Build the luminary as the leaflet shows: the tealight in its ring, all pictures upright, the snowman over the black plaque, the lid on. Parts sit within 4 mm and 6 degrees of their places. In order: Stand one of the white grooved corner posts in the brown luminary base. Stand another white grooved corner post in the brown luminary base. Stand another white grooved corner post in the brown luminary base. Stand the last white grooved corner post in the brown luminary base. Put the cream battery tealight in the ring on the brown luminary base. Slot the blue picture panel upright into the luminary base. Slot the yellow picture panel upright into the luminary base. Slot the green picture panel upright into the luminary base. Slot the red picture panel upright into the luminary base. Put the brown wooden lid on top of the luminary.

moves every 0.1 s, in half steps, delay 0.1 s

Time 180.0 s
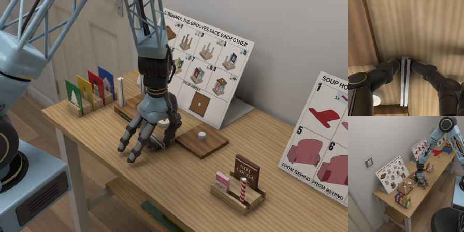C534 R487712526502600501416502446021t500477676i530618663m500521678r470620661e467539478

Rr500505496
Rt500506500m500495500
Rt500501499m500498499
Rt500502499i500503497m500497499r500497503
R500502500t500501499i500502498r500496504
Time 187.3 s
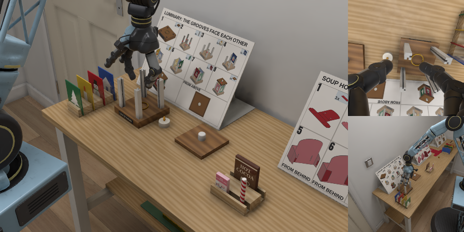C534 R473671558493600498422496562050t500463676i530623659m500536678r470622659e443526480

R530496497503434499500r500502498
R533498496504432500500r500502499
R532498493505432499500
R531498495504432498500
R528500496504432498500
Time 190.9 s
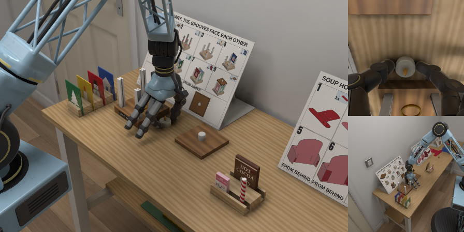C534 R490712555499600499421499438036t500467676i530625657m500526678r470625657e474550489

Rt500504500m500495500
Rt500501500m500499500
Rt500502500i500498502m500497499r500497502
R499500497t500503499i500496503m500496498r500496504
R499486497i500495504r500494505
R498470499i500496503m500496499r500493506
R500454500i500494505r500495504
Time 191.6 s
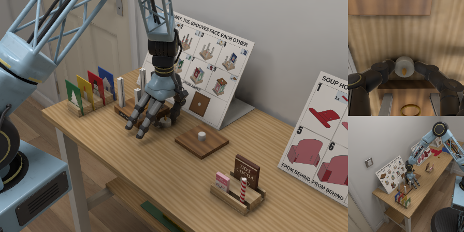C534 R490710555499600499421499438033t500468676i530620661m500524678r470620661e473548487

R500450500
R500456500i500495504r500498501
R500466500i500498501
R500482500r500498501
R502492501i500499500r500498501
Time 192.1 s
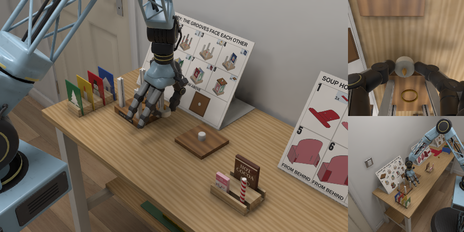C534 R490700555499600499421499438033t500468676i530614666m500525678r470614665e470543483

hold
hold
hold
R500476500
R500446500
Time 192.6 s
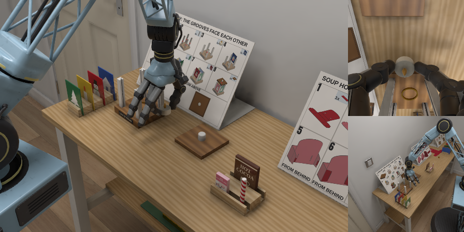C534 R490700555499600499421498438033t500468676i530613666m500525678r470612666e470543483

R495410504
R487390511
R465388531499498502500
R442400551499496502500
R419428573499494502500
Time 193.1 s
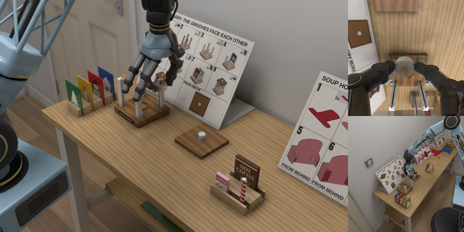C534 R484674561499600499422499437033t500468676i530613666m500524678r470613666e459532475

R411460580499494502500
R431516561501494503500e486514550
R460568536e509530555
R485596514e523540551
R495594504e527540544
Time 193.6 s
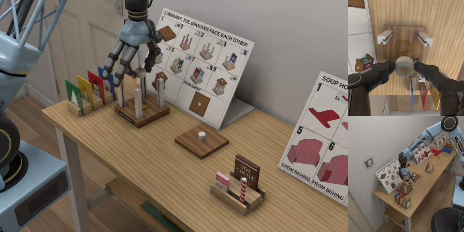C534 R470680573498600499424497435033t500468676i530613666m500525678r470613666e458536486

R500590500e526538539
R501586498501500498500e524538538
R501574498e519534535
R498554499e512526526
R500528500e505514515
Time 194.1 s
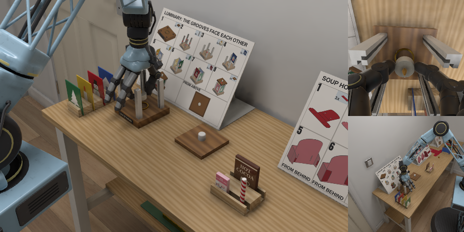C534 R470699573498600499425498434033t500468676i530613666m500525678r470613666e463545495

hold
hold
hold
hold
R500508500
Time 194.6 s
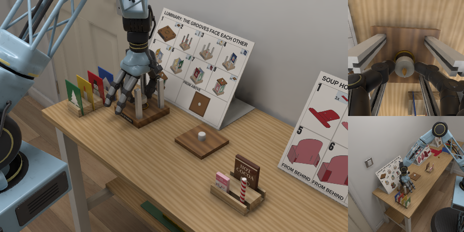C534 R470701573498600499424498434033t500468676i530613666m500525678r470613666e463546496

R500516500
R500520500
R500518500
R501514498
R501512498
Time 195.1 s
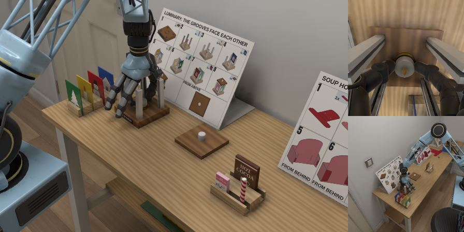C534 R470705573498600499424498435033t500468676i530613666m500525678r470613666e464548498

R500508500
R500504500
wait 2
Rt500501500m500498500
R500504500t500499500m500499500
R500502500m500501500
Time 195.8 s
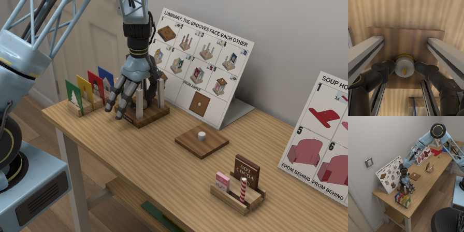C534 R470706573499600499424498435033t500468676i530613666m500525678r470613666e464548499

hold
R500500500t500498500m500501500
R501498498m500501500
Rt500494500i500501500m500505500r500501500
R500494500t500493500i500507495m500510500r500506496
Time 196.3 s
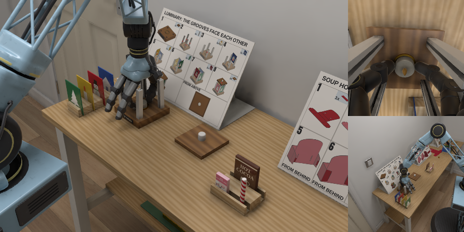C534 R470705573499600499424498435037t500467675i530613666m500527678r470613666e464548499

R500480500i500509493r500508494
R500460500500500500500t500498500i500508493r500508493
R500436500i500507494r500506495
R500418500i500504497r500504497
R500404500i500502499r500503498
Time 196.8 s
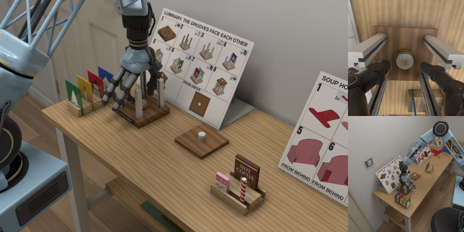C534 R470694573499600499424498435052t500461676i530625656m500536678r470624658e462542493

R500400500
R499416502
R500442500
R500472500
R500490500
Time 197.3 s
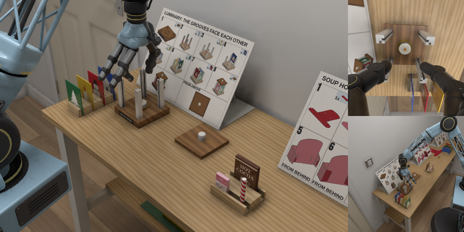C534 R470676573499600499424499435052t500461676i530625657m500536678r470625657e457534484

hold
hold
R500478500m500499500
R493458503505500499500t500504501m500495500
R476462516522500490500t500507501m500492500
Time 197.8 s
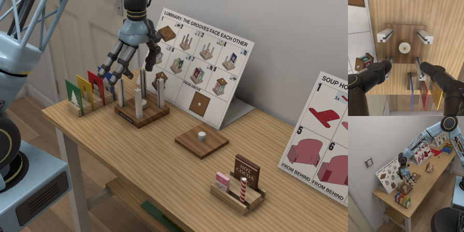C534 R470672574499600500424499435050t500462676i530625657m500535678r470625657e455533482

R455486529538498483500t500510500m500489500
R432506543543498482500t500511500m500489500
R425514551540496484500t500512500m500489500e437476509
R416520562524496491500t500507500m500494500e466500533
R410524572498496503500t500506500m500495500e506532564
